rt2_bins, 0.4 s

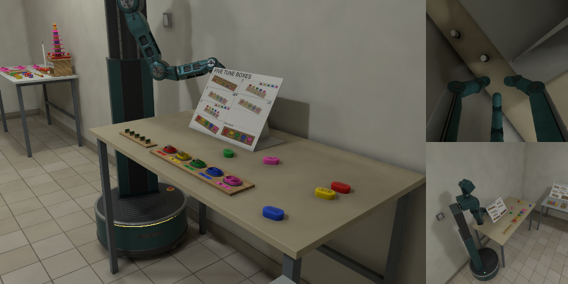R 373 423 63, 30 13 -94, -74 -60 -32, 30, tips 0 -24 153, 20 12 153, -20 12 153. Base. Camera 1983 -277 495, -89 32 -32, 34 94 0

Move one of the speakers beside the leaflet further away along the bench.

0 162 140 121 128 128 128 203 128 128 128 128 128 128 128 128 128 128 128 128
